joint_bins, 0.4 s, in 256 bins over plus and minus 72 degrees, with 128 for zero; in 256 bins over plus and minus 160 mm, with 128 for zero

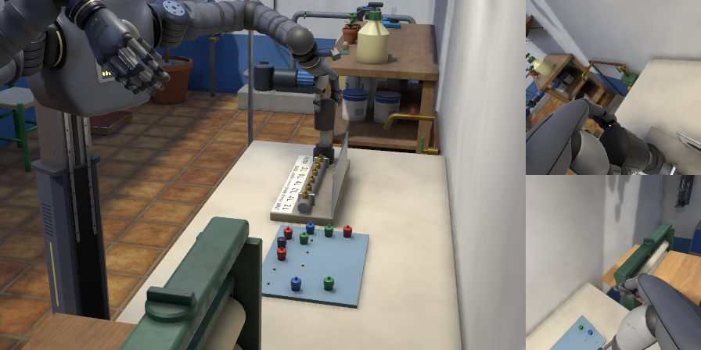R joints 69 62 -31 124 -115 91 -74, 528 -251 448, 43 61 -67, 76 -65 -11, 96, tips 15 -12 123, 21 106 124, 4 106 125, -13 107 122, -28 104 102. L joints 56 88 -62 119 51 -102 116, 399 521 196, 2 2 -100, -6 -100 -2, 51, tips 14 -8 124, 24 -73 125, 7 -74 125, -10 -43 56, -22 -42 51. Torso joints 785. Base. Camera 1359 -1049 696, -56 74 -36, 80 61 1

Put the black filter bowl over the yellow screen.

128 128 128 128 128 128 128 255 128 128 128 128 128 128 128 128 128 128 128 128 128 128 128 119 128 121 133 114 136 144 94 129 127 129 128 128 128 128 128 128 128 128 128 128 128 128 128 128 128 128
